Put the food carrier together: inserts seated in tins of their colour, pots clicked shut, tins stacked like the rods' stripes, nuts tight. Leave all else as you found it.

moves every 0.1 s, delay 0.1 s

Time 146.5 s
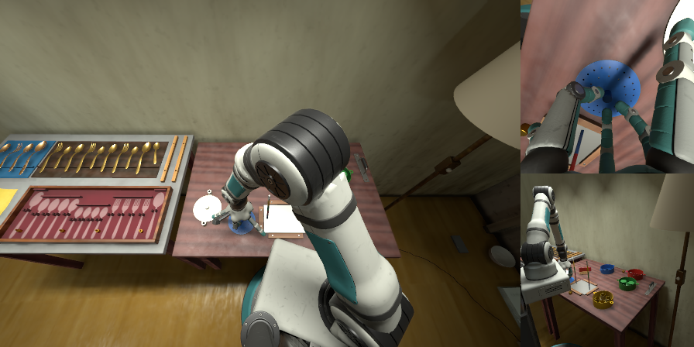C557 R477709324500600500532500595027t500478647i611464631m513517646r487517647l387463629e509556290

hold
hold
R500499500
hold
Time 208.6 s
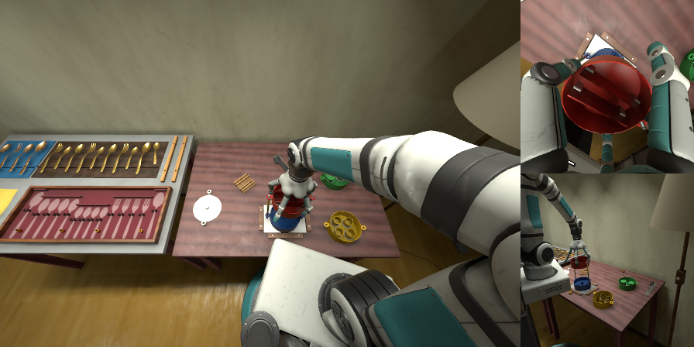C557 R525660326500600500595500469121t500429647i590471645m540555646r461554646l404469643e550532251

R500509499
R501517500
R501525500
R501532499
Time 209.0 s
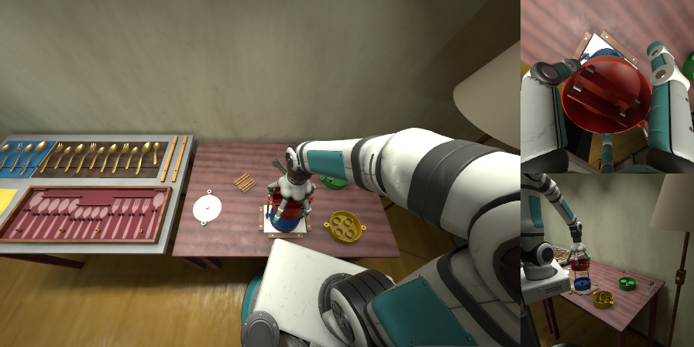C557 R524667326501600500595499469121t500429647i590471645m540555646r461554646l404469643e547533258

R501536499
R501537499
R501535499
R500529499
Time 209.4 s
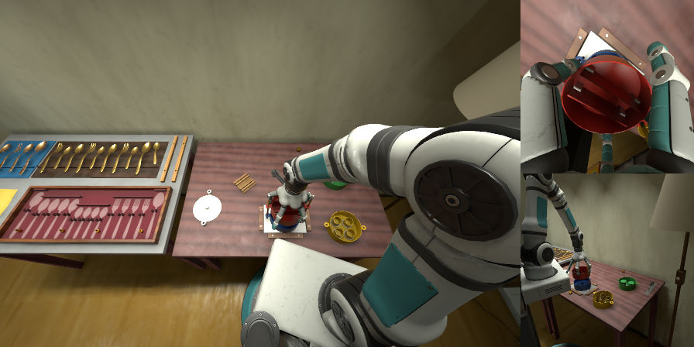C557 R525684326501600499595499469121t500429647i590471645m540555646r461554646l404469643e542537273

R500521499
R501513499
R501507499
hold
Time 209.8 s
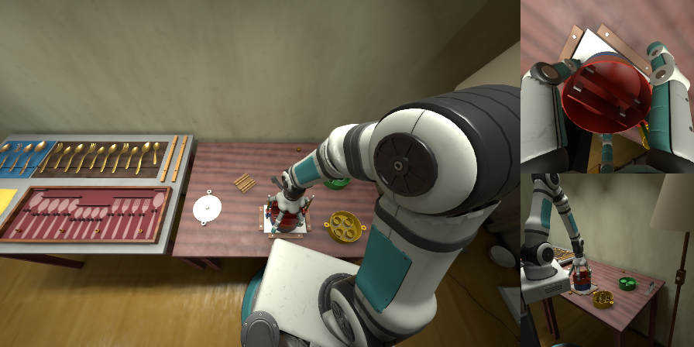C557 R524691326501600500595499469121t500429647i590471645m540555646r461554646l404469643e540539280

R500500499
hold
R501499499
Rt500520500m489485500r511485500l497499498
R501500499t500507500m496495500r504495500l499499499
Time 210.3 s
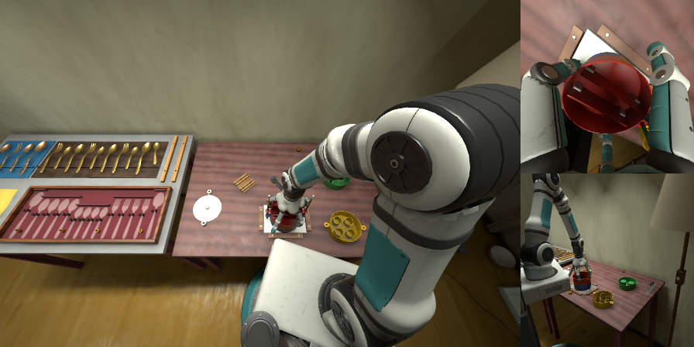C557 R524692326501600500595499469122t500429647i590471645m540555646r461554646l404469643e540539280

Rt500499500m500501500r500501500l499500500
hold
Rm500501500r500501500
R500495499t500500501m501501500r499501500
R501488499t500497500i504499498m502503500r498503500l497499498
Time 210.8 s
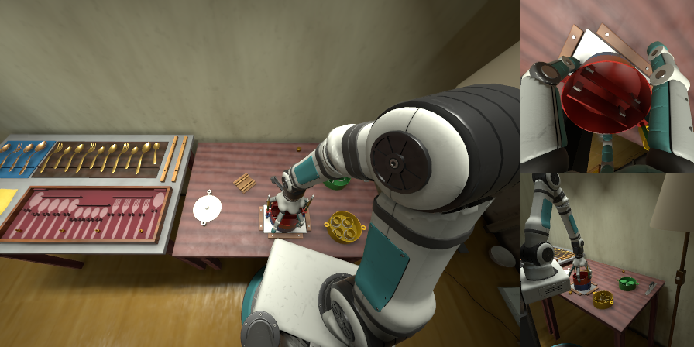C557 R524692326501600500595499469126t500426646i590471645m541557646r460556646l404470643e540539279

R501477499t500493500i510497494m506507500r494508500l493497495
R501468499t500493500i513496492m505506500l490496493
R500459499t500496500i514495491m503504500r496504500l488496491
R500451499t500500499i513496490m500501500r499501500l490497492
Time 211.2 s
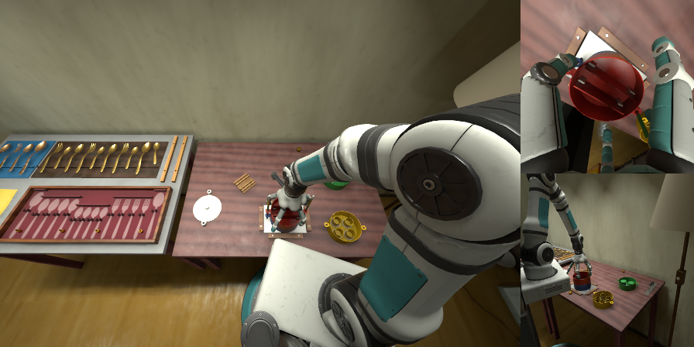C557 R525680326501600500595499469142t500420647i600468639m546563646r455563646l396466637e544535266

R501448500t500502500i510497492l493498494
R501449501t500502500
R502455510l498499497
R503464521i504499496
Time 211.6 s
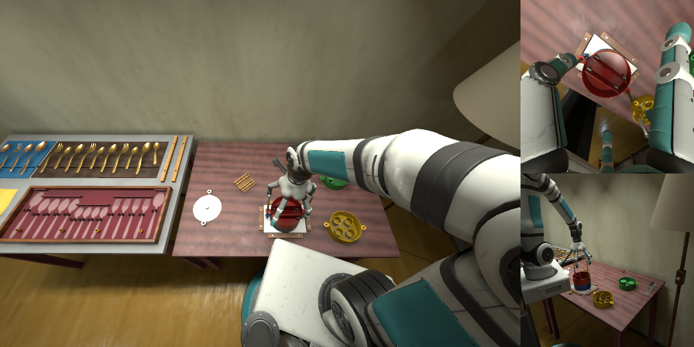C557 R524658327501600500595499469141t500421647i610464632m546564646r454563646l388464631e550532250

R504479536l498499498
R506493547i503499497
R515499549500499500500
R525500545500498500500l499499498
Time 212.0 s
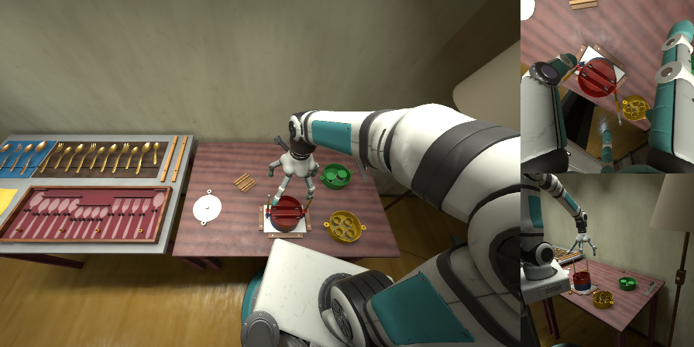C557 R527650344501600499595499470141t500422647i610464632m546564646r454563646l388464630e547534262

R534499538501497500500i503499497
R540499532501496500500
R545499526501495500500
R547500522501495500500l499500500
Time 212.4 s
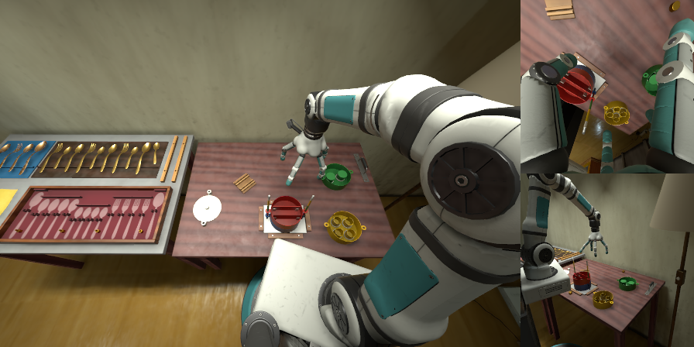C557 R542650360500600499597500475141t500422647i611464631m546564646r454563646l388463629e550537274

R549499519501495500500
R549499517501495500500
R550499516500495499500
R550500516500495499500
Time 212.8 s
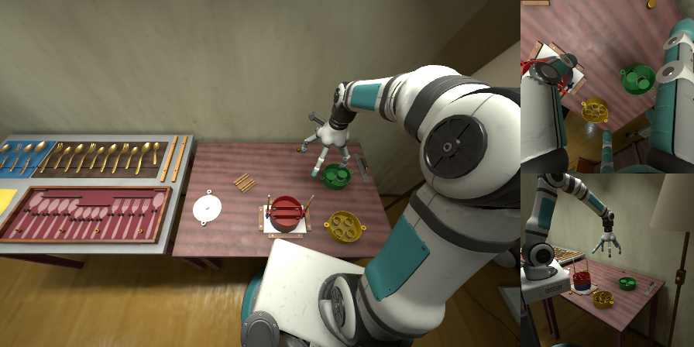C557 R564650369499600500598501482141t500422647i611464631m546564646r454563646l387463629e555540281

R548506515501495500500
R544514513501495500500
R535527511500496499500
R525540508500498499500
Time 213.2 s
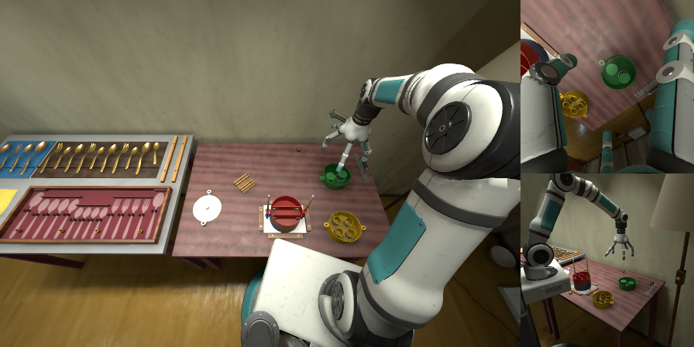C557 R584655376499600500600501490141t500422647i611464631m546564646r454563646l387463629e563545291

R516548504501499499500
R510550502501499500500
R506550500501499500500
R504549500
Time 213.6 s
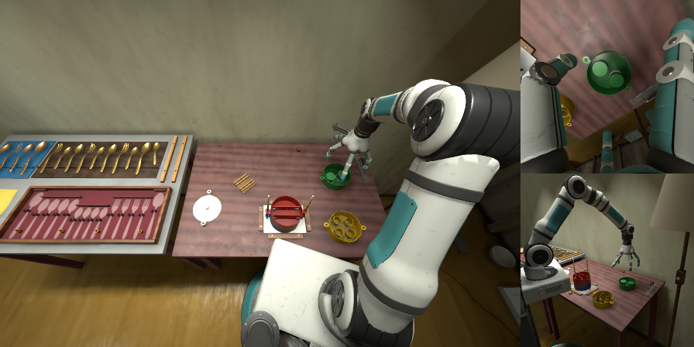C557 R590677379499600500600501492141t500422647i611464631m546564646r454563646l387463629e568554302

R502542500
R501534499
R500522499
R500513499
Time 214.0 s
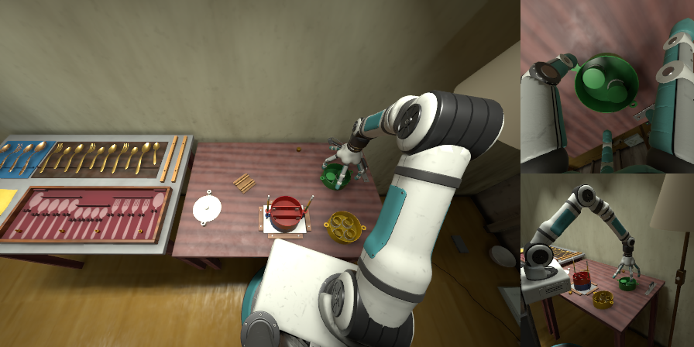C557 R591695379500600500600500493141t500422647i611464631m546564646r454563646l387463629e570561309

R500505499
hold
hold
hold
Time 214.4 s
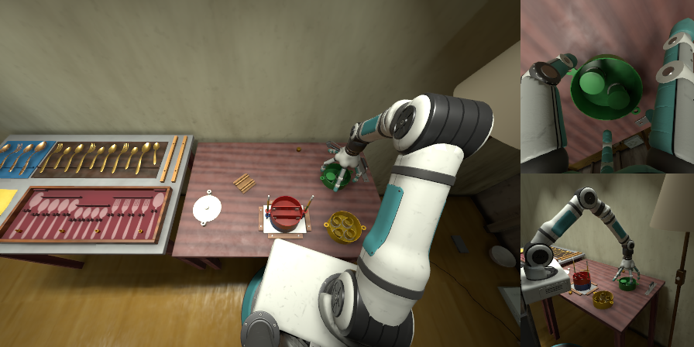C557 R591697379500600500600500493141t500422647i611464631m546564646r454563646l387463629e570562310

hold
R500503499t500498500m502502500r498502500
R501507499
R501512499
R501515499500500500500
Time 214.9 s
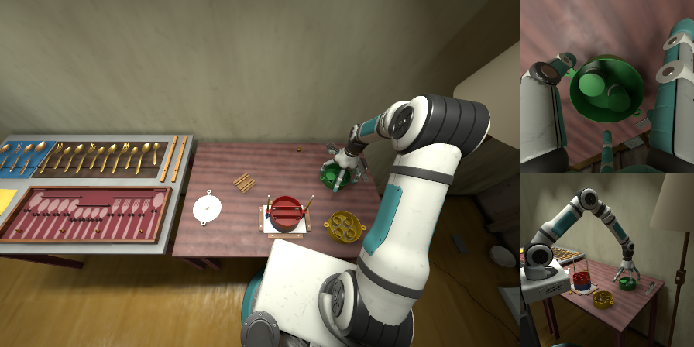C557 R591701379500600500600500493145t500420647i611464631m547566646r452565646l387463629e571564311

R500514498
R500509498
R500504499
hold
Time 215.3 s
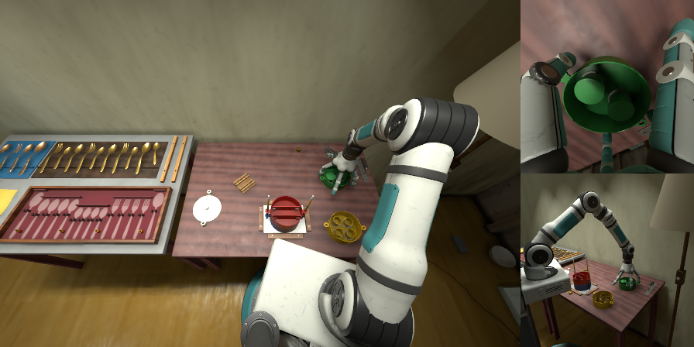C557 R591705379500600500600500493146t500420647i611464631m548566646r452565646l387463629e571567313

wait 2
Rt500505500i502499498m498497500r503497500
R501500499t500507500m497496500r503496500
Rm497496500r503496500
Rt500502500i501500499m497496500r503495500
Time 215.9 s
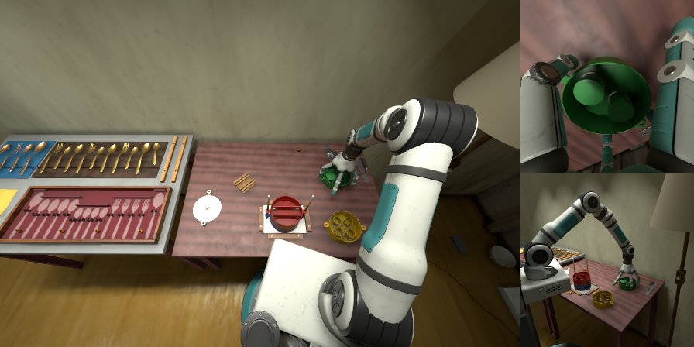C557 R591706379500600500600500493136t500426647i613463629m545562646r455562646l387463629e571567313

R500499499m497495500r503495500
Rt500501500m497495500r503495500
Rt500502500m497495500r504495500
Rt500503500m497496500r504495500
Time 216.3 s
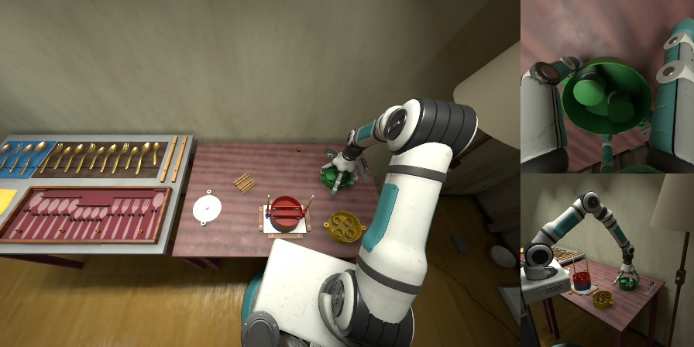C557 R591706379500600500600500493126t500427647i611464631m542557646r459556646l387463629e571567313

Rt500504500m496496500r501499500
Ri501499499r503496501
Rt500514501i499500501m492490501r508489501l503501503
Rt500523500i496501504m488483500r514482500l506502505
Rt500525499i493502506m487481499r514481499l507503506
R500498499t500527498i493502506m486480498r515480498l506502505
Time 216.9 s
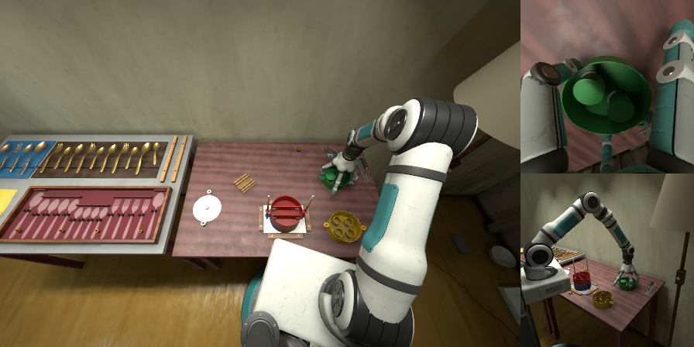C557 R591706379500600500600500493122t500429647i608465634m540555646r460555647l393465634e571567313

R500494499i494502505m485480499l506502505
R501487499i495502504l506502505
R501477498l506502504
R500466498
